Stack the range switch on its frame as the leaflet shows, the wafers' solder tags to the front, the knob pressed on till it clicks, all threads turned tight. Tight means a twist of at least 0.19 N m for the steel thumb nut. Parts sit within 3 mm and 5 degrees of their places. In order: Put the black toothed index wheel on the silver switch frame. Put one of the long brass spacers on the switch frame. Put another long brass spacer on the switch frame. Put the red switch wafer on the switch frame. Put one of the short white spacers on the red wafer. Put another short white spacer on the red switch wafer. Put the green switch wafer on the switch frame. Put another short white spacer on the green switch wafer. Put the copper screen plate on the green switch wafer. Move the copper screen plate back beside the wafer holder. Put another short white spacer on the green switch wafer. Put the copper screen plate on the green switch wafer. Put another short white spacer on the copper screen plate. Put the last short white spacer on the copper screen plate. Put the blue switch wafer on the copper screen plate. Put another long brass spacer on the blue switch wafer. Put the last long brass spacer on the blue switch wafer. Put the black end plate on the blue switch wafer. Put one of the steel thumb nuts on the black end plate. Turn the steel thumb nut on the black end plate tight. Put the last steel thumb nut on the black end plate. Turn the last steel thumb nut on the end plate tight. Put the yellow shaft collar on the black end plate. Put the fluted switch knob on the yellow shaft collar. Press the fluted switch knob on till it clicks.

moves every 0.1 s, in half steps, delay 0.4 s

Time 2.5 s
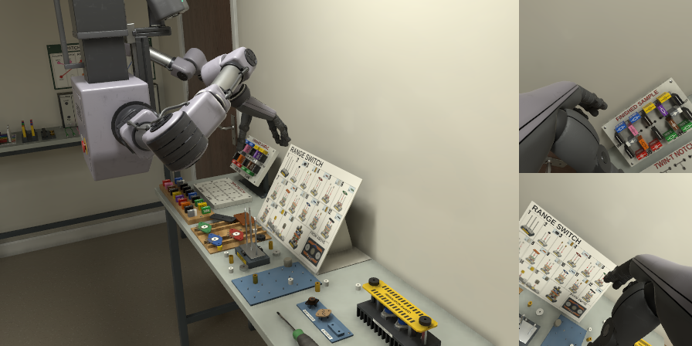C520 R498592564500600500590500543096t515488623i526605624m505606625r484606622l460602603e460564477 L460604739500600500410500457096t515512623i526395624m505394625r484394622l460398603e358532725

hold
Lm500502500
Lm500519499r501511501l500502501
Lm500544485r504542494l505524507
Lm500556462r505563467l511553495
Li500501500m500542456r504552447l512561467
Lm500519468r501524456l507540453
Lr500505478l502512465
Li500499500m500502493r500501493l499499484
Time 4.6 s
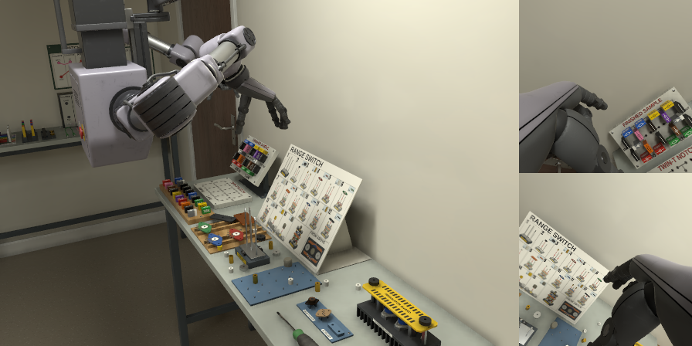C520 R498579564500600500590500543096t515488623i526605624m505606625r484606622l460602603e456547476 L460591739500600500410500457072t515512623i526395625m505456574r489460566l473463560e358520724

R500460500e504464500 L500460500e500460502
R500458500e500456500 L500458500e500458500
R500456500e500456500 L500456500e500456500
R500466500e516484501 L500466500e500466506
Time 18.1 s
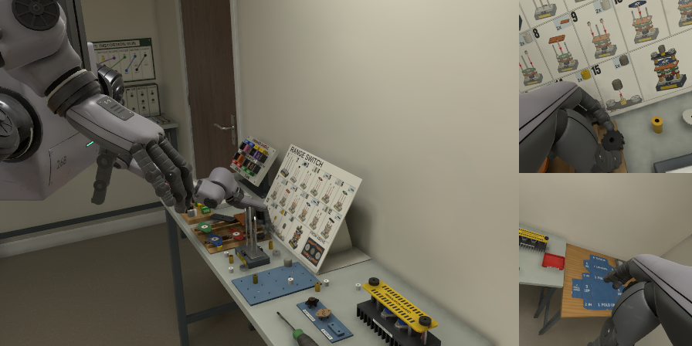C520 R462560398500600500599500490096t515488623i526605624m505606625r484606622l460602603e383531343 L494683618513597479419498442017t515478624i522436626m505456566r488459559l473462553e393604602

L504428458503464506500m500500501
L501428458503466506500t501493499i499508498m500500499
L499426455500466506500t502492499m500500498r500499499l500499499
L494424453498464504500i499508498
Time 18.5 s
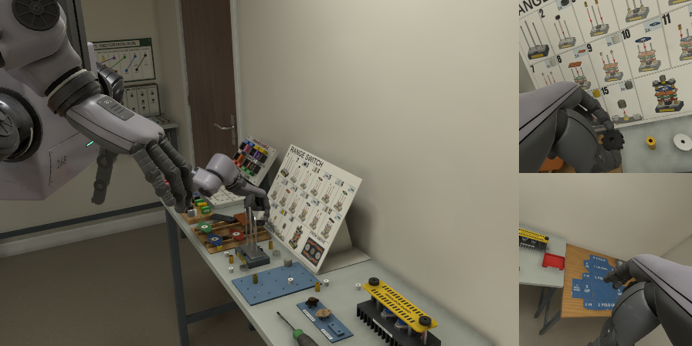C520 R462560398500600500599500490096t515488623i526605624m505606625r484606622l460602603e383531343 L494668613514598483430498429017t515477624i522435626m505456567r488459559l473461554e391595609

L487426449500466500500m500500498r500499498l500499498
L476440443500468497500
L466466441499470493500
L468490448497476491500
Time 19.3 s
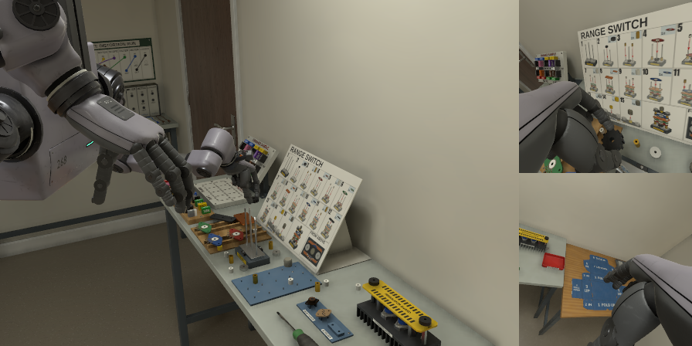C520 R462560398500600500599500490096t515488623i526605624m505606625r484606622l460602603e383531343 L489641593522597492472498404016t515477625i522436626m505456564r488458557l472460552e394607599

Lt501495499i500505498m500500501r500500501l500501501
L501502499m500500502r500501502l500501502
Lm500500503
Lr500501502
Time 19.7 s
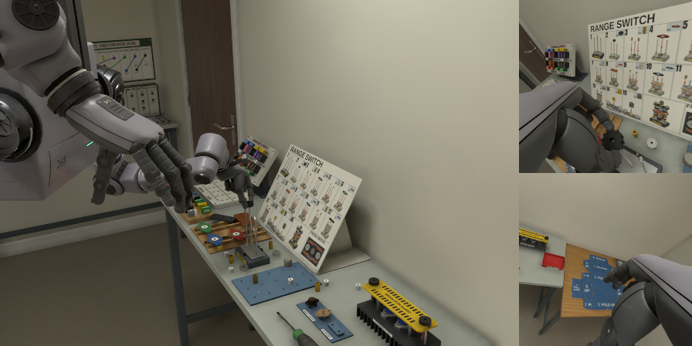C520 R462560398500600500599500490096t515488623i526605624m505606625r484606622l460602603e383531343 L486642588524597493478498402016t515477625i522436626m505456564r488458557l472460552e391618585

hold
hold
L503502503
L504506504500500503500
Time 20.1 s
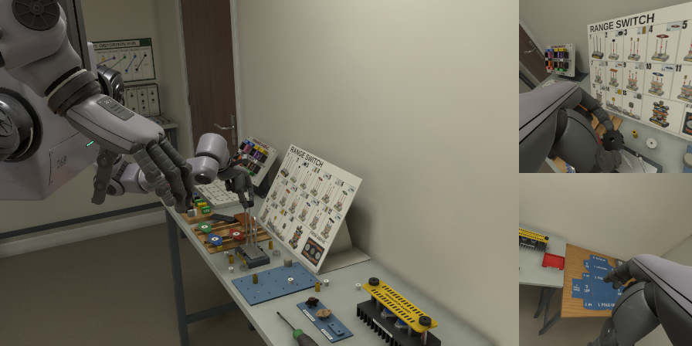C520 R462560398500600500599500490096t515488623i526605624m505606625r484606622l460602603e383531343 L486642588524597493478498402017t515478625i522436625m505456566r488459559l473461554e392618585

L504512504
L501516501
L499518499499500499500
L499516499497498494500
L499510501495498489500
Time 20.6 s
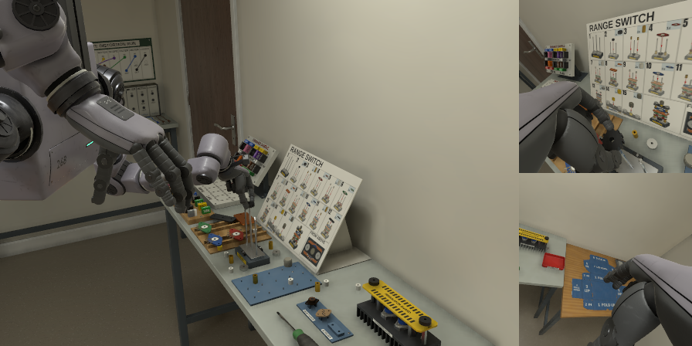C520 R462560398500600500599500490096t515488623i526605624m505606625r484606622l460602603e383531343 L487643589523597493478498402017t515478625i522436625m505456567r488459560l473461554e392618585

L497506503491498481500
L496504504488500476500
L494504503488500473500
L496502501488500473500
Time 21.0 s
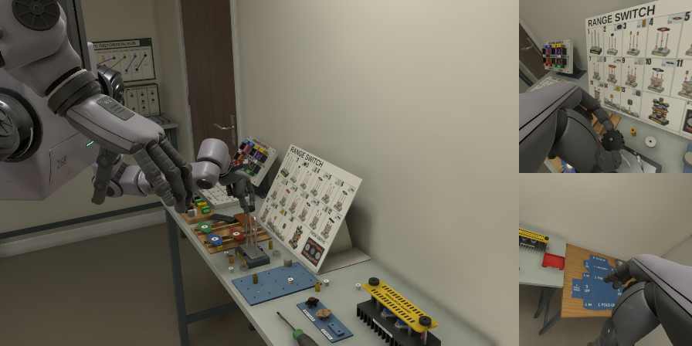C520 R462560398500600500599500490096t515488623i526605624m505606625r484606622l460602603e383531343 L487646588526596492479497402017t515478624i522436625m505456567r488459560l473461554e391619583

L497504500488500470500
L497504503490500471500
L496506501489500474500
L499504501492500480500
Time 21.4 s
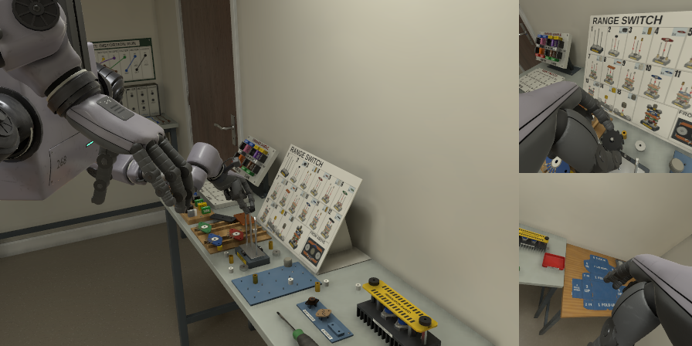C520 R462560398500600500599500490096t515488623i526605624m505606625r484606622l460602603e384531343 L486647589542589484478493403017t515478624i522436625m505456567r488459560l473461554e383609593

L497508500495500486500
L500524500497500491500
L500544500
L501560499
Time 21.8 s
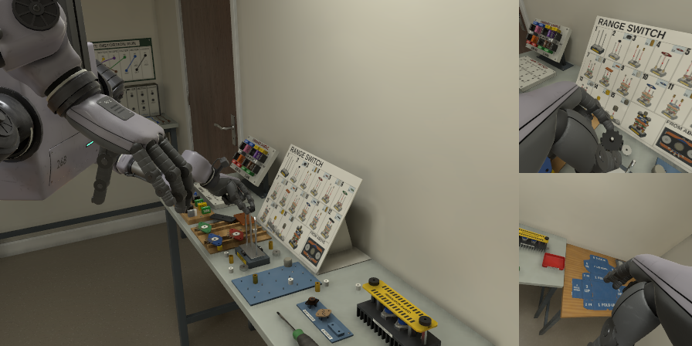C520 R462560398500600500599500490096t515488623i526605624m505606625r484606622l460602603e384531343 L486647589557579478477490403017t515478624i522436625m505456567r488459560l473461554e376598601

L500572500
L501576499
L501576499
L500570500t501493499
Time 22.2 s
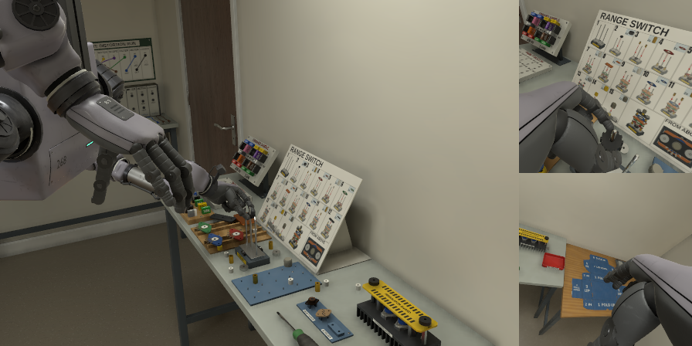C520 R462560398500600500599500490096t515488623i526605624m505606625r484606622l460602603e383531343 L486654589562575477476490403017t515478624i522436625m505456567r488459560l473461554e373602596

L500566500
L500550500
L500536500
L501516501
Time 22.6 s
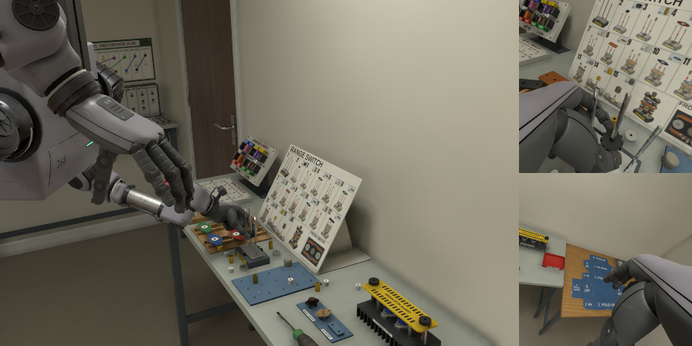C520 R462560398500600500599500490096t515488623i526605624m505606625r484606622l460602603e383531343 L486670589562575477476490403017t515478624i522436625m505456567r488459560l473461554e371612583

hold
hold
Lt501497500i500503500
Lt499500500i500501500
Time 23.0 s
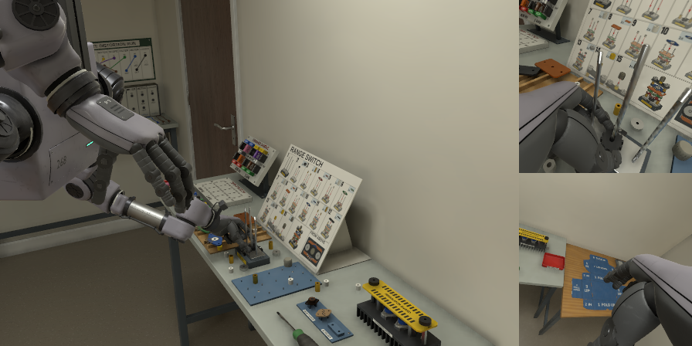C520 R462560398500600500599500490096t515488623i526605624m505606625r484606622l460602603e383531343 L486680589562575477476490403017t515477624i522436625m505456567r488459560l473461554e373617576

Lt500501500i500499500
hold
Lt500501500i500499500
Lt500501500i500499500
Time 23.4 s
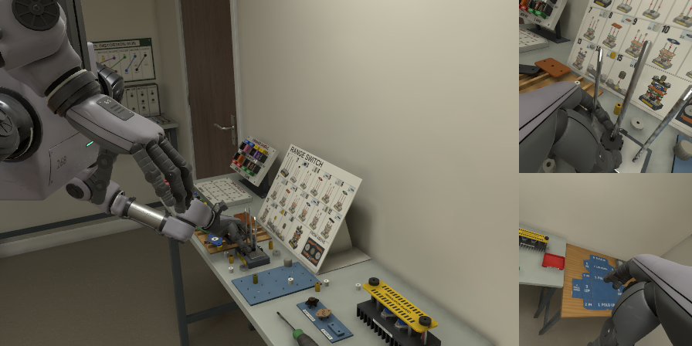C520 R462560398500600500599500490096t515488623i526605624m505606625r484606622l460602603e383531343 L486680589562575477476489403017t515477625i522435625m505456567r488459560l473461554e373617576

Lt500503500i500497500
Lt500504500
Lt500502500
Lt500499500
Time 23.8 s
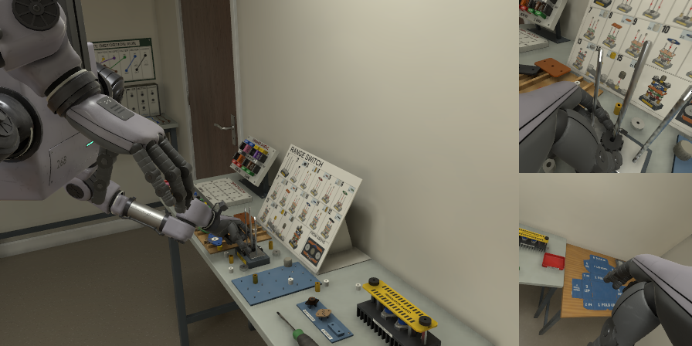C520 R462560398500600500599500490096t515488623i526605624m505606625r484606622l460602603e383531343 L486680589562575477476490403019t515479625i522434626m505456567r488459560l473461554e373617576

L501492499
L501476499
L500458500
L501446501
L503436500
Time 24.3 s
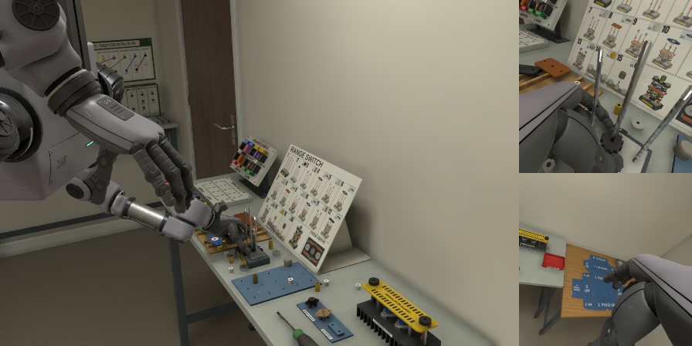C520 R462560398500600500599500490096t515488623i526605624m505606625r484606622l460602603e383531343 L486680589562575477476490403023t515482625i522431626m505456567r488459560l473461554e373617576

L501424499
L500416500
L501416501
L497428500
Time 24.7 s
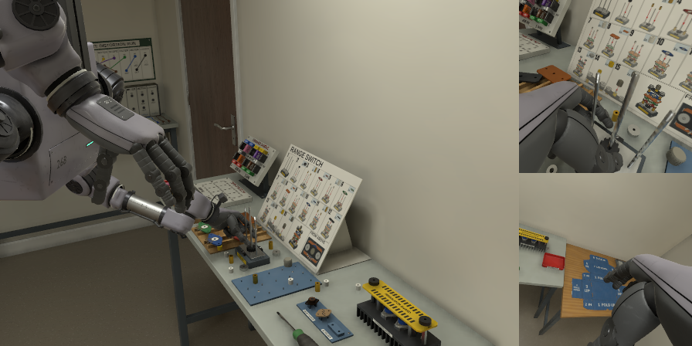C520 R462560398500600500599500490096t515488623i526605624m505606625r484606622l460602603e384531343 L486673589562575477476490403022t515480625i522431626m505456568r488459560l473461554e371614580

L490446498500500503500i500498500m500500502r500500502l500501502
L473464495501498507500t500495500i500503500m500501507r500501506l500501506
L449470490502498511500t500494500
L437490488504496516500t500497500i500501500
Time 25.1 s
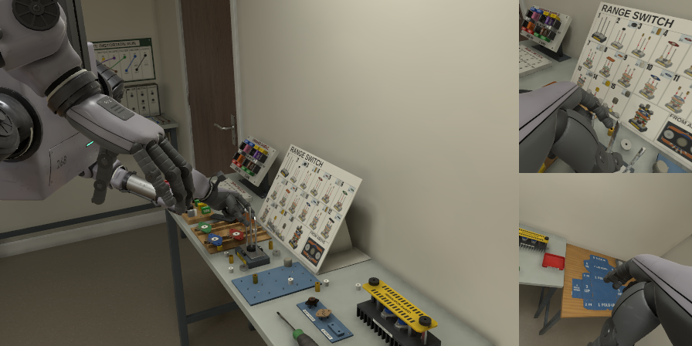C520 R462560398500600500599500490096t515488623i526605624m505606625r484606622l460602603e384531343 L486655589562575477476490403022t515480625i522431626m505456568r488459560l473461554e372604593

L442520488505494517500t500494499i499505499m500499500r500500501l500501500
L452554482505492517500t500498500i500501500m500499500
L464582479507492516500t500497499i500503499
L478594482507492516500t500501500i500498500m500500501
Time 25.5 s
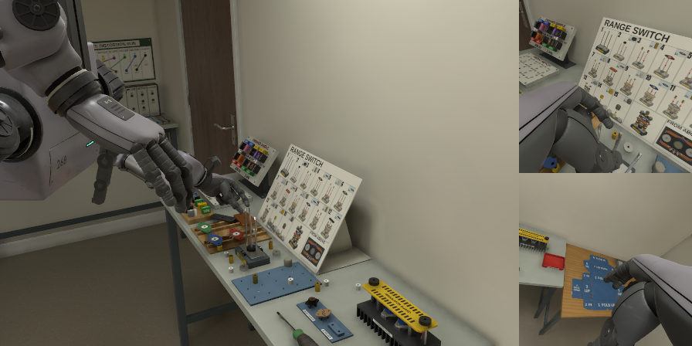C520 R462560398500600500599500490096t515488623i526605624m505606625r484606622l460602603e384531343 L480646588559578478478489403017t515477625i522433626m505457573r489460565l473462559e374589607

L488602484507492516500t500501500l500499501
L493590487505492514500i500498501
L496568490504492510500
L499542493503494506500
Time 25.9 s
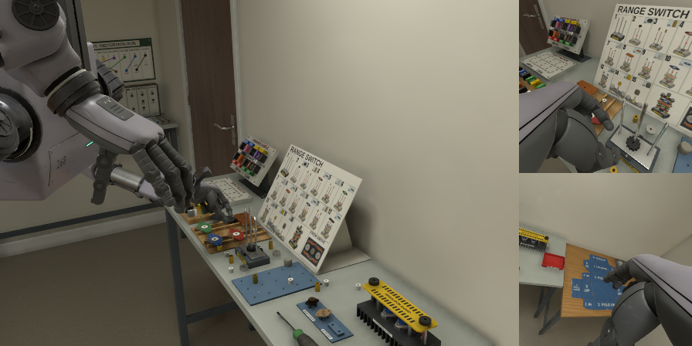C520 R462560398500600500599500490096t515488623i526605624m505606625r484606622l460602603e383531343 L470653585551584483483491402012t515473624i522435625m505456574r489460566l473463559e362604587

L500518497
hold
hold
hold
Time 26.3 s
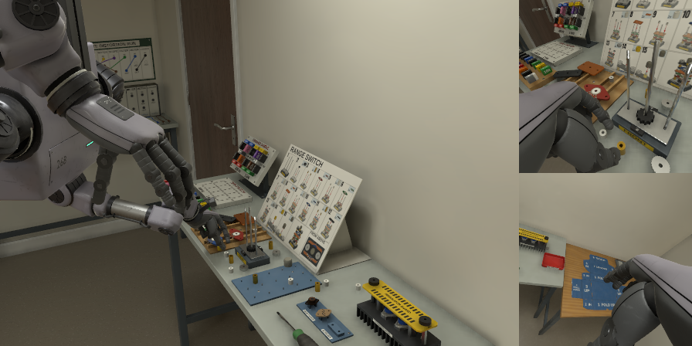C520 R462560398500600500599500490096t515488623i526605624m505606625r484606622l460602603e383531343 L467674582542590490491494401014t515474624i522434626m505456574r489460566l473462560e364618564

hold
hold
L499500501
L500500503
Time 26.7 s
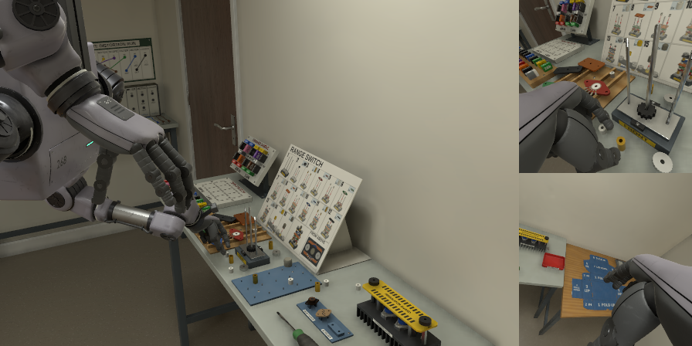C520 R462560398500600500599500490096t515488623i526605624m505606625r484606622l460602603e383531343 L467677582541591491492494401014t515474624i522434626m505456574r489460566l473462560e364619562

hold
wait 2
L506510500
L510522502
L511530500
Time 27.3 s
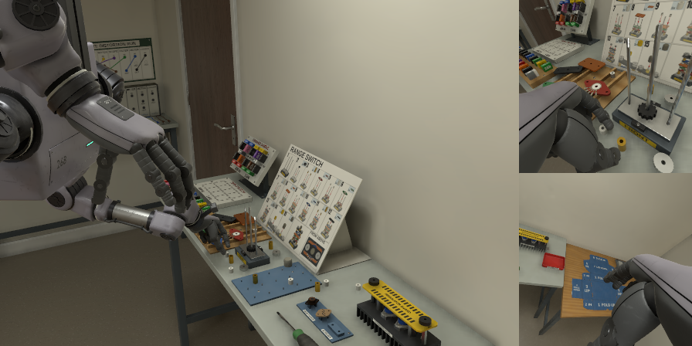C520 R462560398500600500599500490096t515488623i526605624m505606625r484606622l460602603e383531343 L467677582541591491492494401014t515474624i522434626m505456574r489460566l473462560e364619563

L511530500
L511526500
L508518500
L506510500
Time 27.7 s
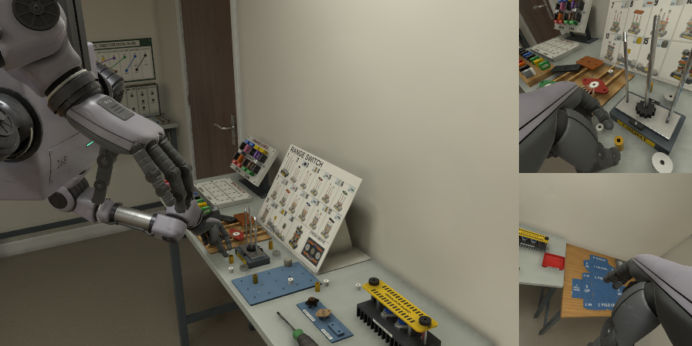C520 R462560398500600500599500490096t515488623i526605624m505606625r484606622l460602603e383531343 L468680583541591491492494401014t515474624i522434626m505456574r489460566l473462560e366619562

hold
hold
Lt500498500i500503500
Lt500495500i499506500
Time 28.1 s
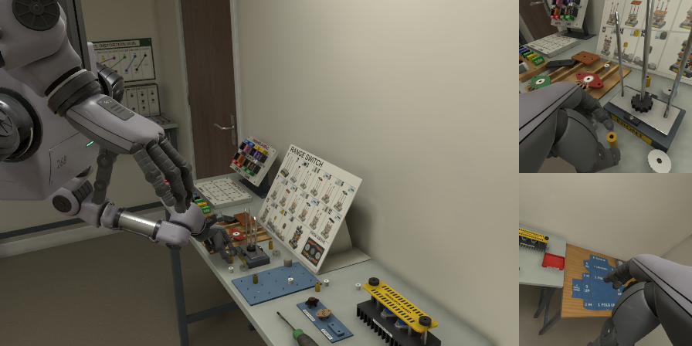C520 R462560398500600500599500490096t515488623i526605624m505606625r484606622l460602603e383531343 L470685583541591491492494401014t515474624i522434626m505456574r489460566l473462560e369622560

hold
Lt500496500i499506500
Lt500496500i499506499
Lt500496500i499506499
Lt500496500i500505500
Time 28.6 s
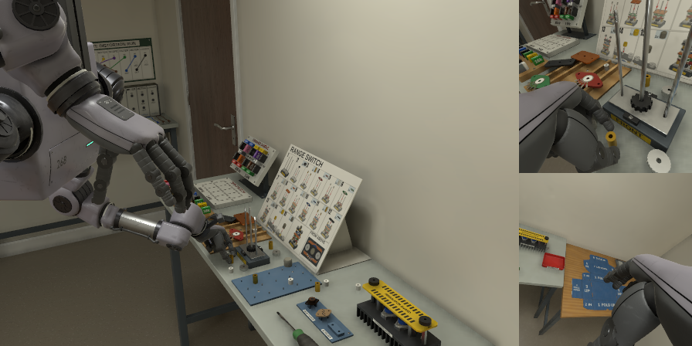C520 R462560398500600500599500490096t515488623i526605624m505606625r484606622l460602603e383531343 L471685583541591491492494401009t515471624i522437626m505456574r489460566l473462560e369622560

Lt501497499i500504499m500500499l500500499
Lt501495498i500506497m500500497r500500497l500500497
hold
Lt501492498i499508498m500500497r500500497
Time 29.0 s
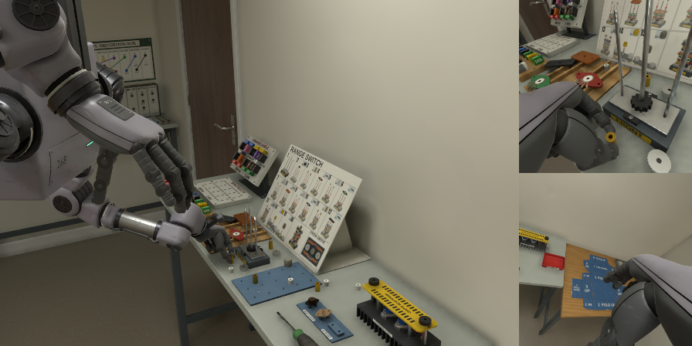C520 R462560398500600500599500490096t515488623i526605624m505606625r484606622l460602603e383531343 L471685583541591491492494401003t515468624i521442626m505456574r489460566l473462560e369622560

Li499507499m500500497r500500497l500500498
Lm500500497l500500498
L500498500
L500484500i499508497m500500497r500499498l500499498
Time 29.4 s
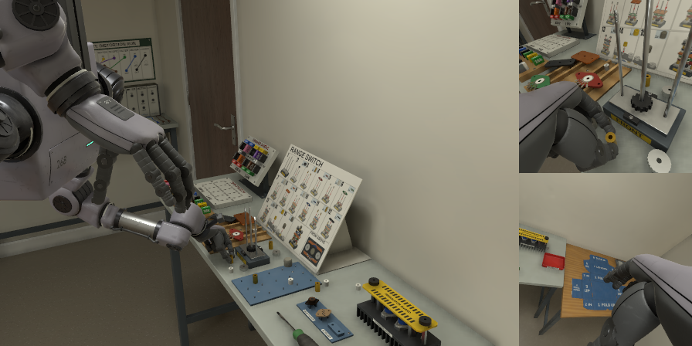C520 R462560398500600500599500490096t515488623i526605624m505606625r484606622l460602603e383531343 L471685583541591491492494401002t515467624i521444625m505456572r489460563l473462557e369622560

L500466500
L503442503
L505424509499500501500
L508404514497500500500
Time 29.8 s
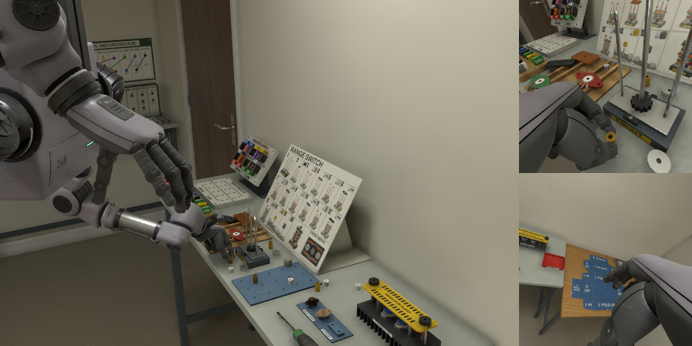C520 R462560398500600500599500490096t515488623i526605624m505606625r484606622l460602603e383531343 L471684583541591491492494401001t514466624i521444626m505456569r489460561l473462555e369622560

L511396517
L514394520499500499500
L519402523499500499500t503493499
L529422533
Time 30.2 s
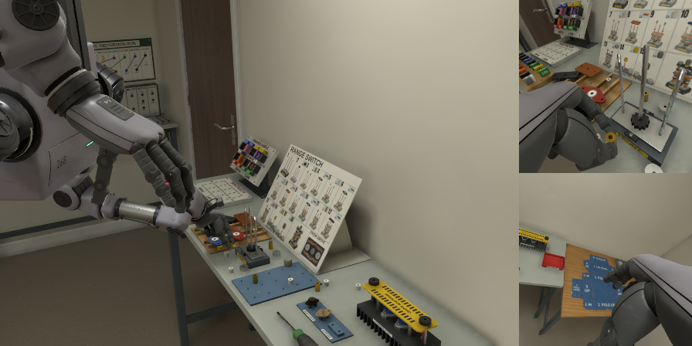C520 R462560398500600500599500490096t515488623i526605624m505606625r484606622l460602603e384531343 L471671584541591491492493401001t514467624i521444626m505456567r488459559l473461554e368620565

L537450539501500501500
L540472539504500502500
L534492534
L519500518501500501500
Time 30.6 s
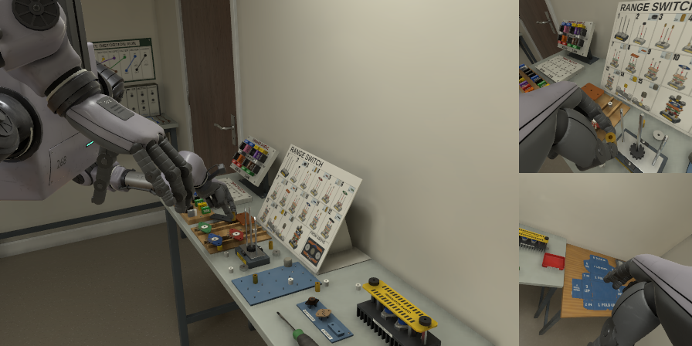C520 R462560399500600500599500490096t515488623i526605624m505606625r484606622l460602603e384531343 L474649588542590490492492401002t514467624i521444626m505456567r488459559l473461554e372610587

hold
L500500500
hold
hold
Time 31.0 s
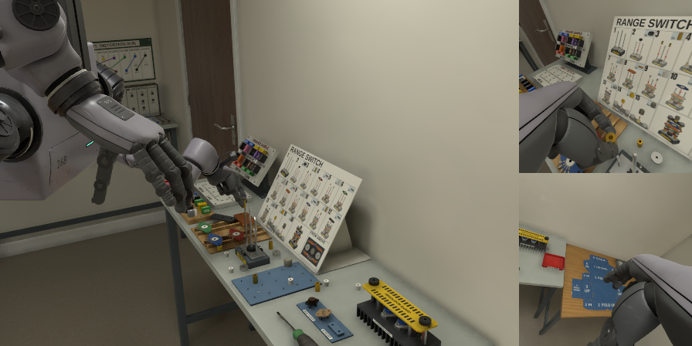C520 R462560398500600500599500490096t515488623i526605624m505606625r484606622l460602603e384531343 L482644596541591491492494401002t515467625i521444626m505456567r488459559l473461554e383597605

hold
L500502500
L499502499
hold
hold
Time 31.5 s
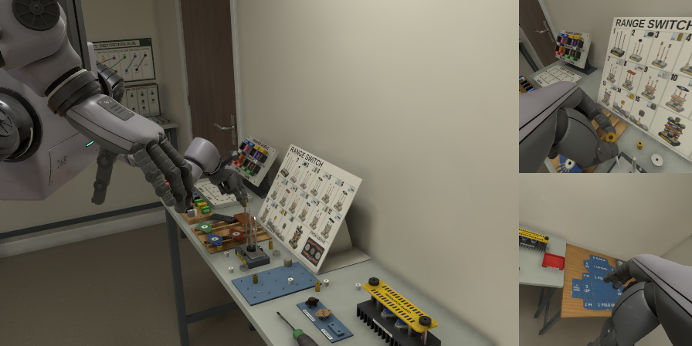C520 R462560398500600500599500490096t515488623i526605624m505606625r484606622l460602603e383531343 L482644596541591491492494400002t515467625i521444626m505456567r488459559l473461554e384597606

hold
L501504501499500501500
L501508504497500503500
L503510506
L500516503
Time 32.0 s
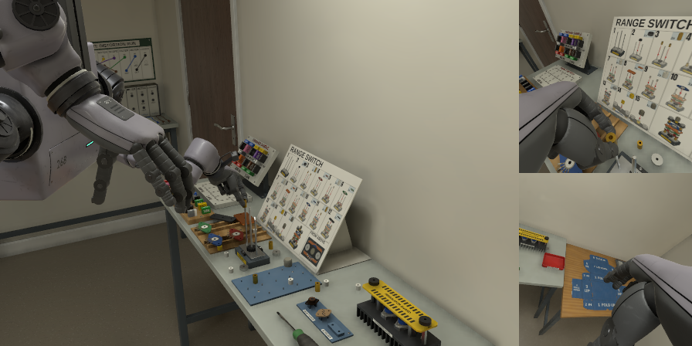C520 R462560398500600500599500490096t515488623i526605624m505606625r484606622l460602603e383531343 L482645596541591491492494400002t515467625i521444626m505456567r488459559l473461554e384597605

L500530500
L500546500
L501558499
L499568499
